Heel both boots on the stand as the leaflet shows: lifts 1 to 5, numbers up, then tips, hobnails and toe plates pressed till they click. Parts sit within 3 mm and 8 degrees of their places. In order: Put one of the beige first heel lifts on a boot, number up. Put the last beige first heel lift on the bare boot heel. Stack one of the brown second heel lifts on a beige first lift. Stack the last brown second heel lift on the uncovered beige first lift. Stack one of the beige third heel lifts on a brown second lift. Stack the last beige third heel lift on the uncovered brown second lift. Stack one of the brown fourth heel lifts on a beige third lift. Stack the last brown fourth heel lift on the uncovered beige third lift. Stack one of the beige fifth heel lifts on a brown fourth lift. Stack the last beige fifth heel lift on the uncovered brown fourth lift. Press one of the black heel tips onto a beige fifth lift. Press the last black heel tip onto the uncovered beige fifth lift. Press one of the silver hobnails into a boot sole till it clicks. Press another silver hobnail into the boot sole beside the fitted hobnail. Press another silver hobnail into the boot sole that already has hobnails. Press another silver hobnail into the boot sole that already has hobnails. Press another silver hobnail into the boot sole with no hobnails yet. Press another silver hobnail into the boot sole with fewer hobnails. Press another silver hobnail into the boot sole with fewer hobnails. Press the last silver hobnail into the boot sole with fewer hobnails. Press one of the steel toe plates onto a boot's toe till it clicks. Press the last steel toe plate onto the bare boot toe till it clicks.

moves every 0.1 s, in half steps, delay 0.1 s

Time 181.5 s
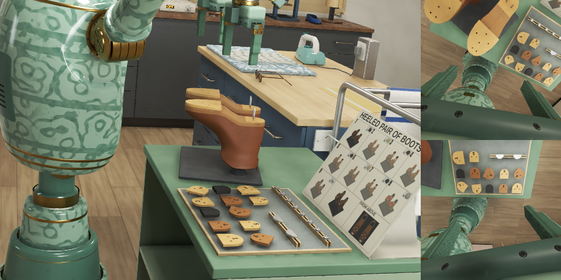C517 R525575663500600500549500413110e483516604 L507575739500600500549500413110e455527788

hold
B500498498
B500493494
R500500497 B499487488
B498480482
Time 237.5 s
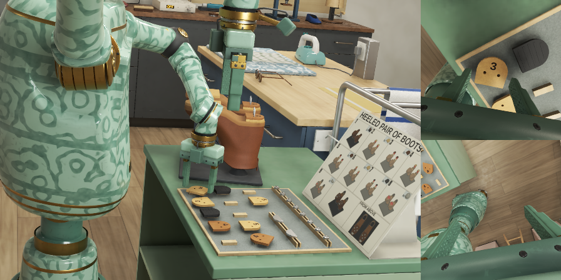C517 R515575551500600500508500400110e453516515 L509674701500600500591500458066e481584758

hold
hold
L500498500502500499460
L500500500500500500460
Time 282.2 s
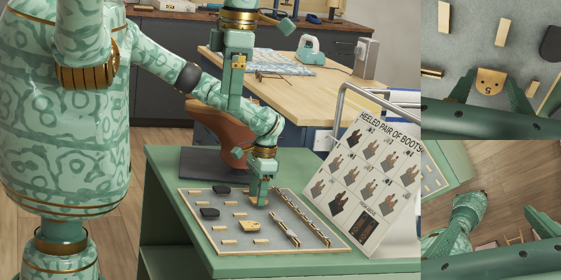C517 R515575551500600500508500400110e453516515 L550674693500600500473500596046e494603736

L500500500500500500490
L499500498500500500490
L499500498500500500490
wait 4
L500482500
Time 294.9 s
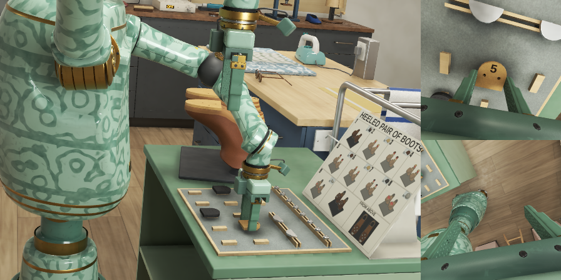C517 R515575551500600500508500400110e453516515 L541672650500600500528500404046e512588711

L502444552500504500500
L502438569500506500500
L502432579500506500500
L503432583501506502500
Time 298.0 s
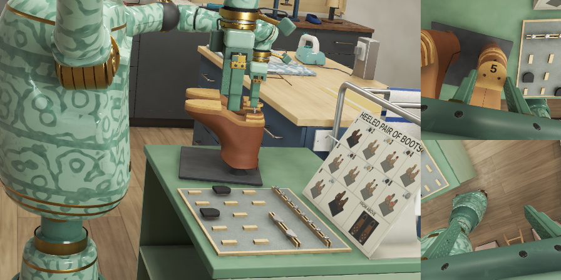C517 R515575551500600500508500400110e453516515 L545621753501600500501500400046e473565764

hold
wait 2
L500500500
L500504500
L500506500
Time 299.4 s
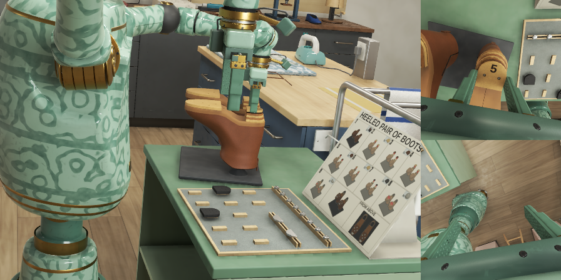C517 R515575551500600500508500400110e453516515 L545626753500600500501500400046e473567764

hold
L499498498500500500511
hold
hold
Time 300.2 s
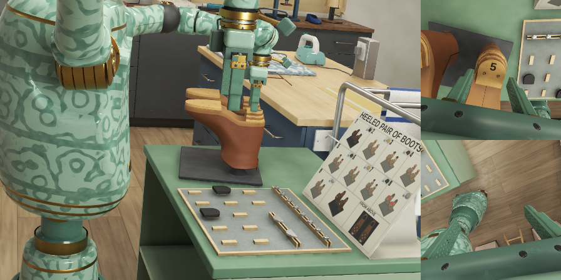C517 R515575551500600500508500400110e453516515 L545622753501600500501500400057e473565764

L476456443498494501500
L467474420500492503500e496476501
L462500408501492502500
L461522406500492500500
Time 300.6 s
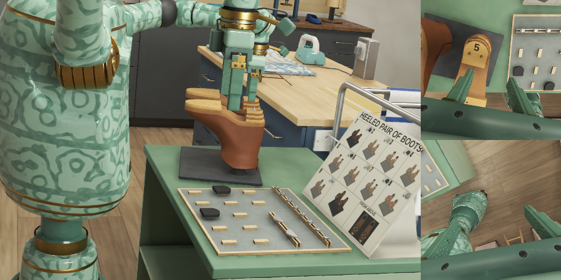C517 R515575551500600500508500400110e453516515 L539614739500600500506500400057e471560765

L463542412498492501500
L467556420498492501500
L469570430498492501500
L473580442498492501500
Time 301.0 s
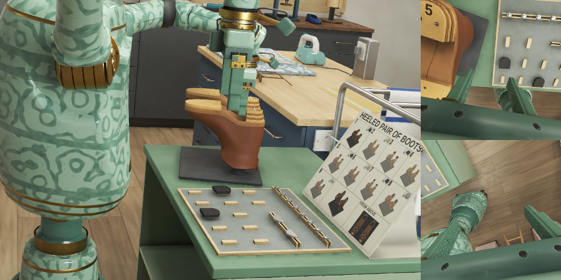C517 R515575551500600500508500400110e453516515 L532625720500600501512501401057e475564763

L477588450500492500500
L481594459499492498500
L486600468499492498500
L489600478500492500500
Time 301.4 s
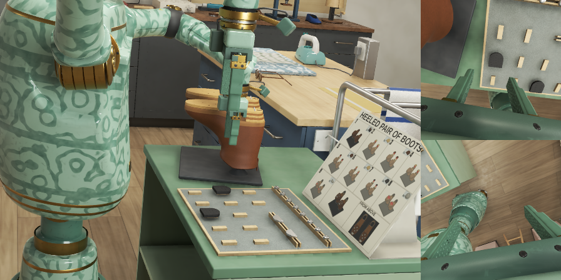C517 R515575551500600500508500400110e453516515 L527644710500600500518500402057e480572760

L492592486500492500500
L495580494499494498500
L498560497499494498500
L499540498499494498500
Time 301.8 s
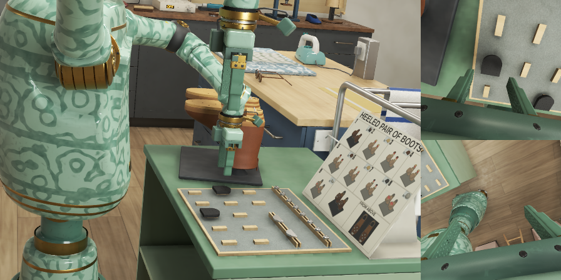C517 R515575551500600500508500400110e453516515 L526663707499600500523500403057e483581757

L500522500499496498500
hold
hold
L498502501
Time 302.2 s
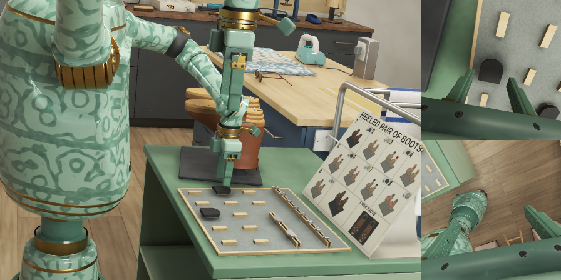C517 R515575551500600500508500400110e453516515 L526667707500600500526500403057e483582757

L497512500502498499500
L499522498
L500524500
L500522500
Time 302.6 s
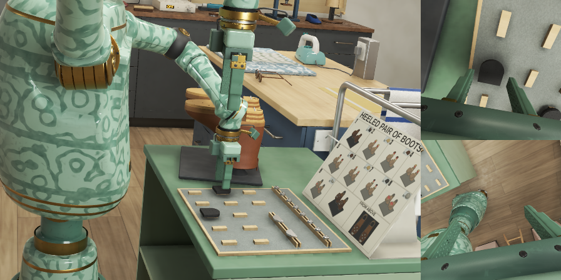C517 R515575551500600500508500400110e453516515 L526671707500600500527500404057e483584756

L498518501
L500512500
L500506500
Le506494498
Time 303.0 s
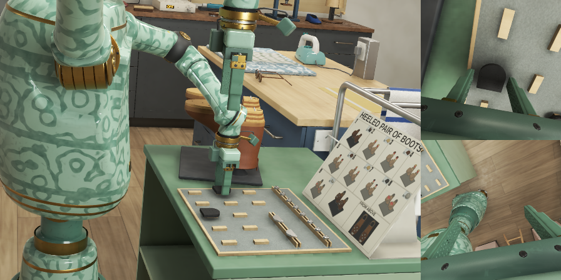C517 R515575551500600500508500400110e453516515 L526674707500600500527500404057e484586755

hold
L499498498500500500460
L499498498500498500460
L500500500500500500460
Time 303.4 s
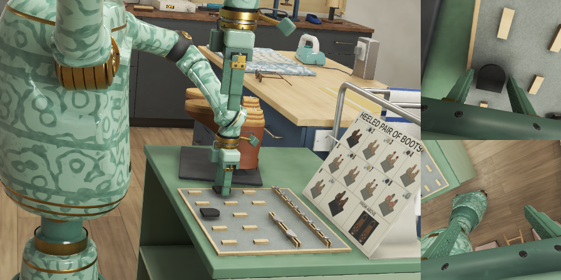C517 R515575551500600500508500400110e453516515 L526674707500600500527500404043e484585755

L500500500500500500490
L498500501500500500490
L498498501500500500490
hold
L500500500
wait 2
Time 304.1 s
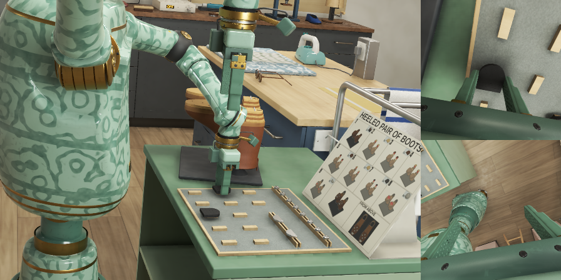C517 R515575551500600500508500400110e453516515 L526675707500600500527500404042e484585755

hold
L500480500
L500458500
L501436502500502500500
L504420505500504500500
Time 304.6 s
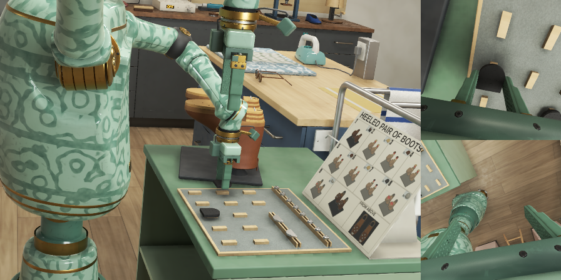C517 R515575551500600500508500400110e453516515 L526666707501600500526500404042e483581757

L509404508501504502500
L517398515500506503500
L527398519500506503500
L537400525501506502500
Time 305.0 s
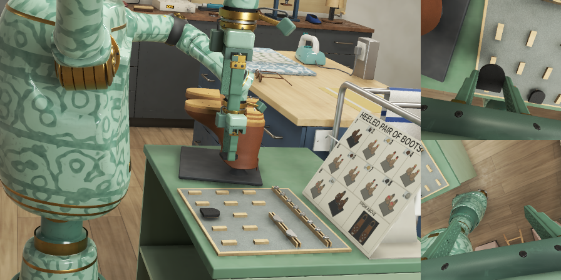C517 R515575551500600500508500400110e453516515 L530645711500600500522500403042e480571760

L544404534500506500500
L548410544500506500500
L551418554500506500500
L551426564501506502500
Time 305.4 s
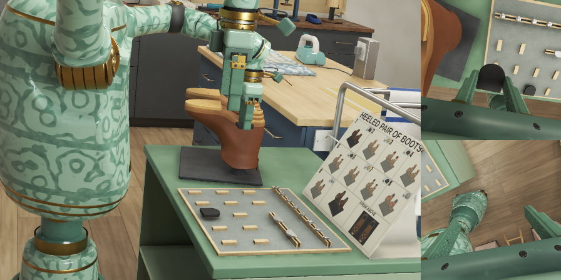C517 R515575551500600500508500400110e453516515 L540625720500600500518500402042e480563760

L545436576500506500500
L537448585502506499500
L526460596502506499500
L516470603502506499500
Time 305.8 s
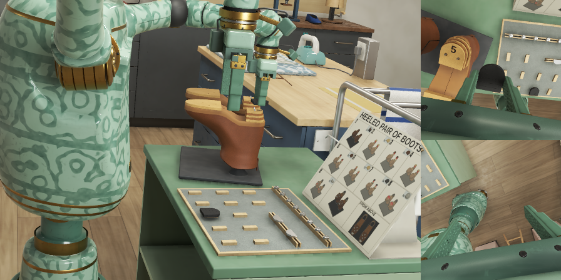C517 R515575551500600500508500400110e453516515 L548613739500600500513500401042e479560760

L507484608502506499500
L498494610502506499500
L491504610503504500500
L485510612503504500500
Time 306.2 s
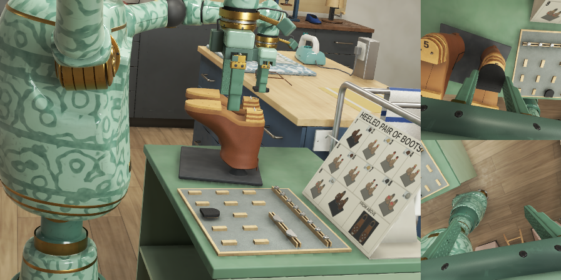C517 R515575551500600500508500400110e453516515 L548611762500600500509500400042e476562762

L484520608502506499500
L483528603502506499500
L487532588503506500500
L492532569503506500500e514510492
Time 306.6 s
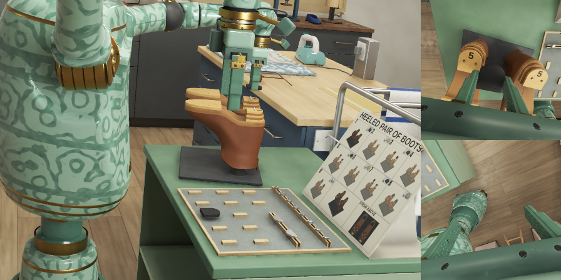C517 R515575551500600500508500400110e453516515 L545616784500600499504499400042e476565762

L497528545503506500500e516506491
L499522526
L500514510502502499500
hold
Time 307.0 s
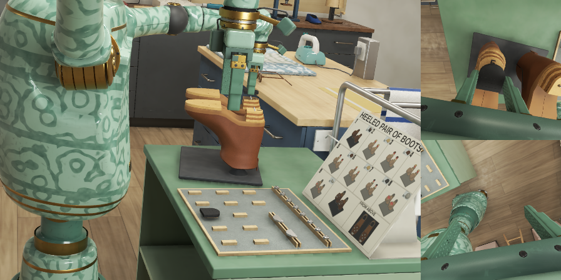C517 R515575551500600500508500400110e453516515 L545621791500600500501500400042e479566761

hold
hold
L500504500
L501508502
L502510499
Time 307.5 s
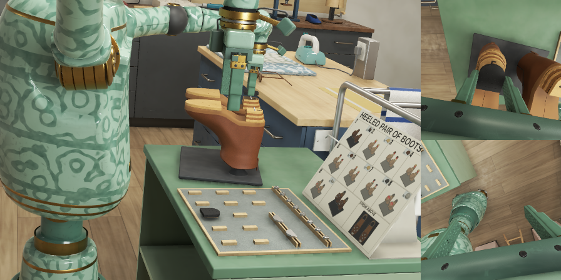C517 R515575551500600500508500400110e453516515 L545622791500600500501500400042e479567761

L502510499
L500512500
L498514501
L500518500
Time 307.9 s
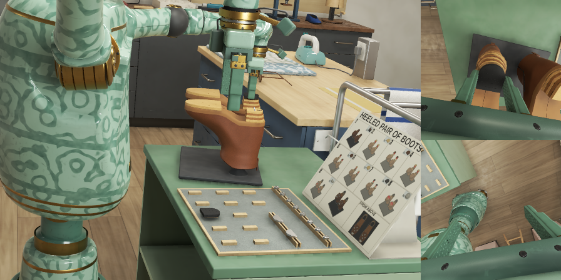C517 R515575551500600500508500400110e453516515 L545625791500600500501500400042e479568761

L498522501
L498524501
L500520500
L500508500
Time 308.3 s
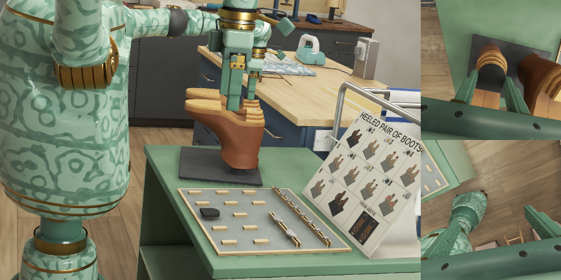C517 R515575550500600500508500400110e453516515 L545625791501600500501500400043e479568761

L500498500
L500496500
hold
hold
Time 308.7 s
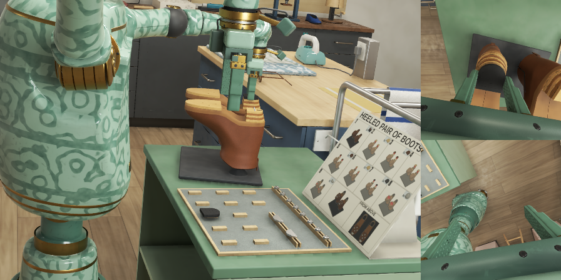C517 R515575551500600500508500400110e453516515 L545625791501600500501500400044e479568761

L500496500501500502510
hold
L498482494
L496468485
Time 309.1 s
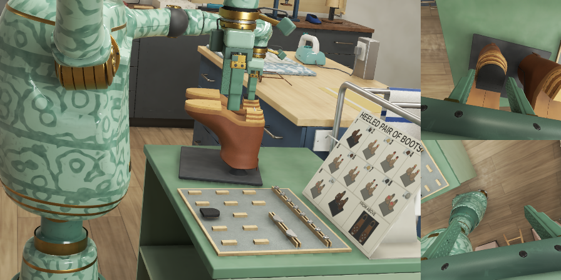C517 R515575551500600500508500400110e453516515 L545623790500600500501500400054e479567761

L491462459
L483466432500498500504
L478474411498496501500
L476482400498494501500
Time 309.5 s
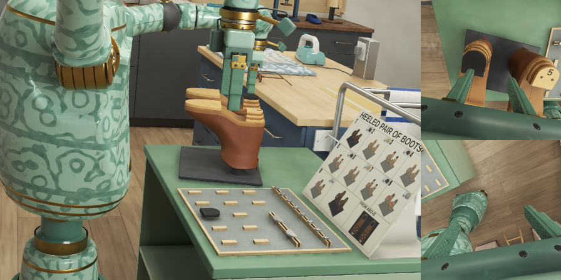C517 R515575551500600500508500400110e453516515 L542616777500600501502501400058e471564765

L476490393498494501500
L476494390498494501500e480488507
L475498391498494501500
L473502389
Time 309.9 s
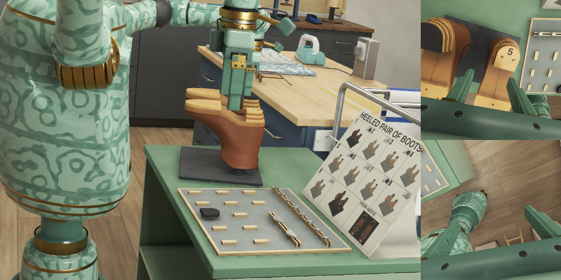C517 R515575551500600500508500400110e453516515 L537615753500600502507501400058e466562767

L475508391497496502500
L476510393497494502500
L476514393497494500500
L475516391497494500500
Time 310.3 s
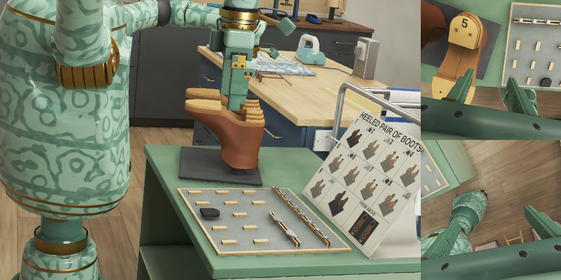C517 R515575551500600500508500400110e453516515 L532617730500600501511501401058e469562766

L475520391498496501500
L476526393498496501500
L477530394498494501500
L475534395500494500500e558498463
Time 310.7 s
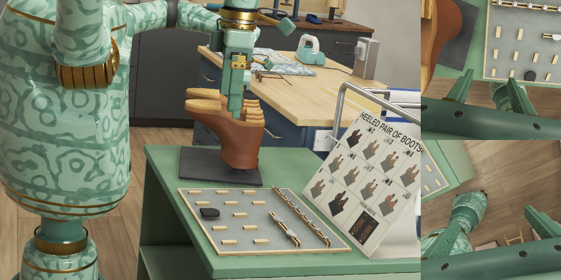C517 R515575551500600500508500400110e453516515 L527622707500600501515501401058e479562760

L476540400500496500500e562498455
L478544401497496500500e561508451
L479552403497496500500e562520445
L478558409500494500500e561530441
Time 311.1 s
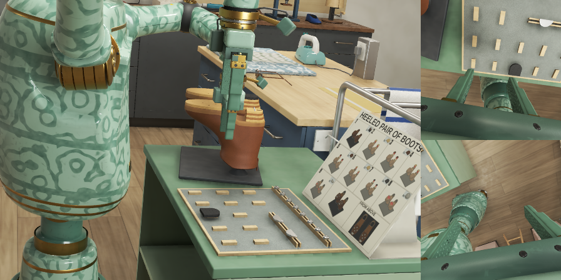C517 R515575551500600500508500400110e453516515 L522632685500600501518501402058e493563750

L480568415500494500500e557540436
L483578422499496498500
L486588435497496500500
L487592447497494500500
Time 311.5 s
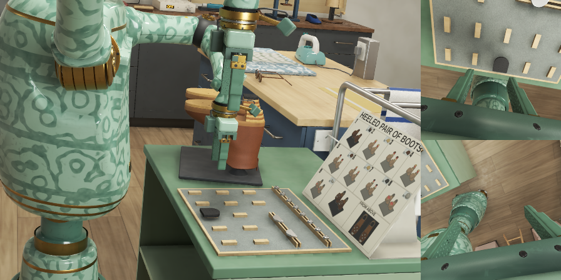C517 R515575551500600500508500400110e453516515 L519649668499600501522501402058e504573736

L489586466499494498500
L493574480499496498500
L497554492499496498500
L499536498
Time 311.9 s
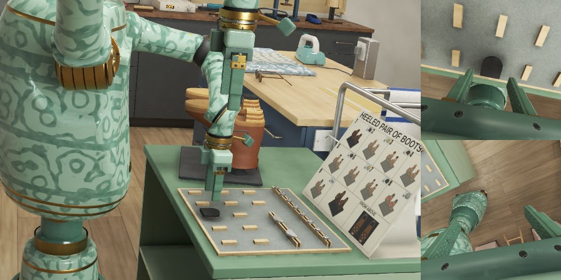C517 R515575551500600500508500400110e453516515 L518665663499600501526501403058e506584730

L500518500
hold
hold
hold
L497512500500498500500
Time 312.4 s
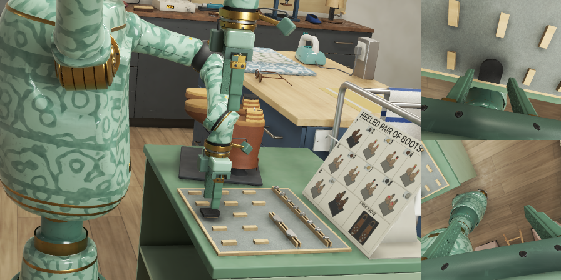C517 R515575551500600500508500400110e453516515 L518667663500600500526500403058e506586729

L497524500499498498500
L499528498
L498526501
L498520501
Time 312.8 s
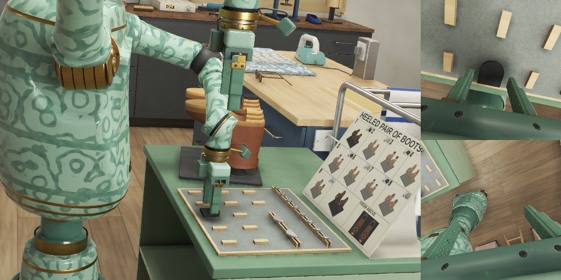C517 R515575551500600500508500400110e453516515 L517672663500600500527500404058e505590729

L500512500
L499506498
hold
hold
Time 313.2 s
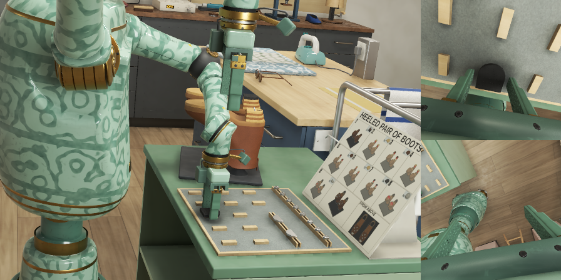C517 R515575551500600500508500400110e453516515 L517674663500600500527500404058e505591728

L500498500500500500460
L500498500500500500460
L500500500500500500460
L498500501500500500490
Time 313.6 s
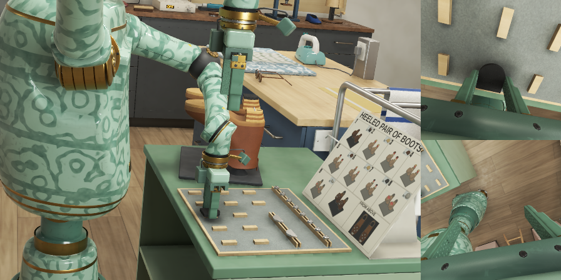C517 R515575551500600500508500400110e453516515 L517674663500600500527500404042e505591728

L498500501500500500490
L500498500500500500490
L500498500
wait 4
L500480500
L501458504
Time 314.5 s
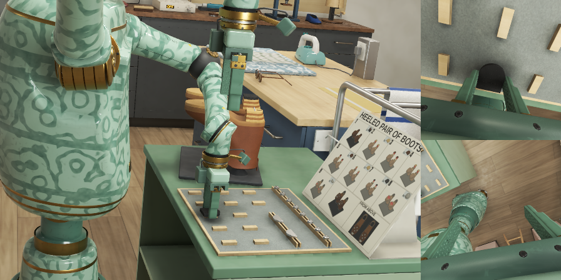C517 R515575551500600500508500400110e453516515 L517674663500600500527500404042e505590729

L504440515500502500500
L508426527500504500500
L514416542501506502500
L519412558500506503500
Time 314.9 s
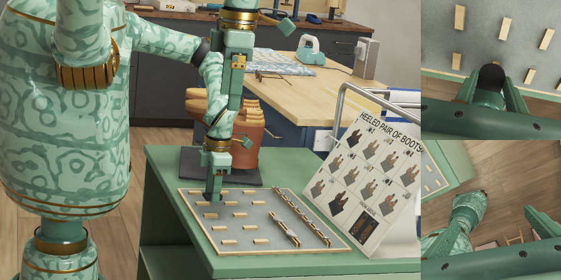C517 R515575551500600500508500400110e453516515 L519660667501600500525499403042e504579736

L522416571500506503500
L524424577501506502500
L525430582501506502500
L527434585501506502500
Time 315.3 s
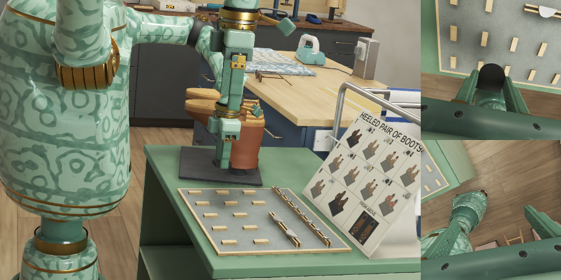C517 R515575551500600500508500400110e453516515 L523642683500600499520499402042e494568749

L529436591500506500500
L529442591500506500500
L529446594501506502500
L530450595503508500500
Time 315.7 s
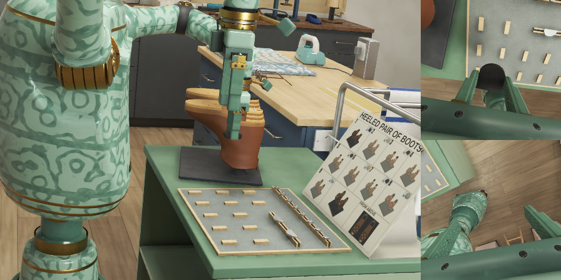C517 R515575551500600500508500400110e453516515 L529629702500600499515499401042e482563759

L531454597500508500500
L532458599500506500500
L532462601503506500500
L533468603503506500500
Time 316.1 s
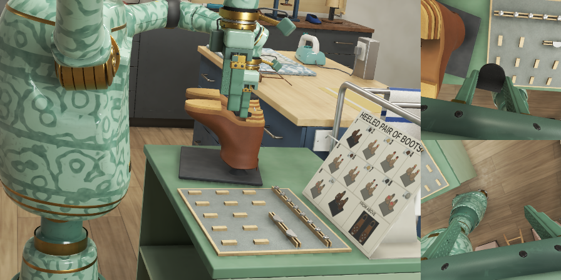C517 R515575551500600500508500400110e453516515 L536619724500600499510499401042e475561763

L533478606502506499500
L532488604502506499500
L527506588502506499500
L520522565502506499500
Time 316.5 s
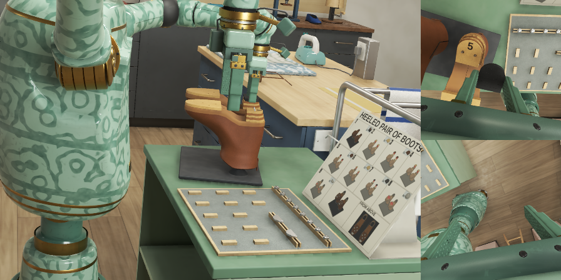C517 R515575551500600500508500400110e453516515 L543615746500600499505499400042e473562764

L512530539503506500500
L505526516502504499500
L501516504502504499500
hold
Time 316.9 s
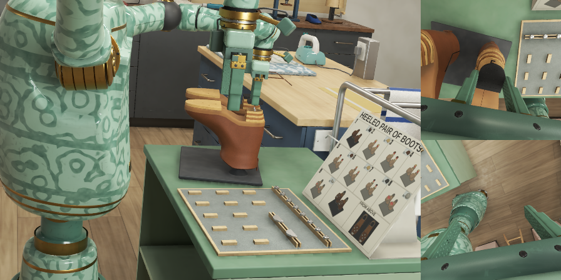C517 R515575551500600500508500400110e453516515 L545621753500600500501500400042e474565764

L498500501500500500500
L498500501
hold
hold
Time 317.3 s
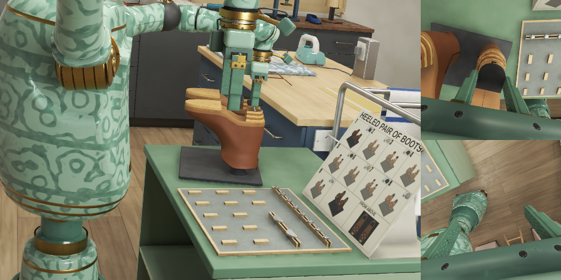C517 R515575551500600500508500400110e453516515 L545621753500600500501500400043e474565764

L498504501
L498508501
L498510501
L498510501
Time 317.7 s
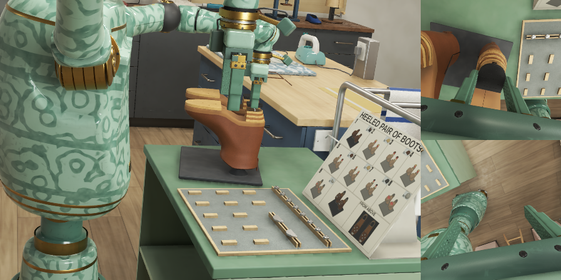C517 R515575551500600500508500400110e453516515 L545623753500600500501500400044e474565764

L500512500
L499516498
L498520501
L498522501
